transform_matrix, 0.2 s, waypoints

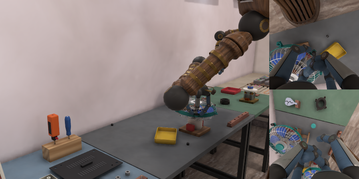R 580 -522 298, 1 0 -100, -84 54 -1, 0, tips 0 21 146, 25 0 179, 0 -24 107, -25 0 179. L 393 116 171, 0 0 -100, -51 86 0, 0, tips 0 -20 147, 25 -1 179, 0 23 111, -25 0 179. Base. Camera -298 1415 653, 65 -72 -24, -74 -67 0
right matrix: -0.538 -0.843 0.007 0.580 -0.843 0.538 0.001 -0.522 -0.005 -0.006 -1.000 0.298; gripper: 0.000; thumb: 0.000 0.021 0.146; index: 0.025 0.000 0.179; middle: 0.000 -0.024 0.107; ring: -0.025 0.000 0.179
left matrix: -0.863 -0.506 0.003 0.393 -0.506 0.863 -0.004 0.116 -0.001 -0.005 -1.000 0.171; gripper: 0.000; thumb: 0.000 -0.020 0.147; index: 0.025 -0.001 0.179; middle: 0.000 0.023 0.111; ring: -0.025 0.000 0.179
base: 0.000 0.000 0.000

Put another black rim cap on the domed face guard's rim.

right thumb: 0.000 0.030 0.133; middle: 0.000 -0.025 0.112
left matrix: -0.837 -0.547 0.004 0.393 -0.547 0.837 -0.002 0.126 -0.002 -0.004 -1.000 0.183; thumb: 0.000 -0.031 0.132; index: 0.025 -0.001 0.180; middle: 0.000 0.026 0.113
